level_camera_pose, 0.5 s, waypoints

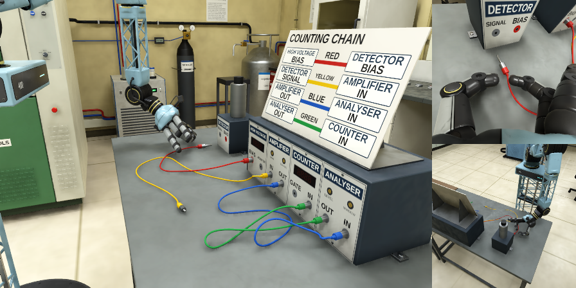R -89 385 1142, 76 62 -21, -14 -16 -98, 17, tips 0 -22 158, 30 123 158, 0 19 160, -30 123 159. Camera 418, 0 33 94, 100 0 0
R478596536576562479486484402017t500500500i500500500m500500500r500500500

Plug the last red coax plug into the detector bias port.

R479597535577562482489485402023t500497500i500502498m500503500r500503497
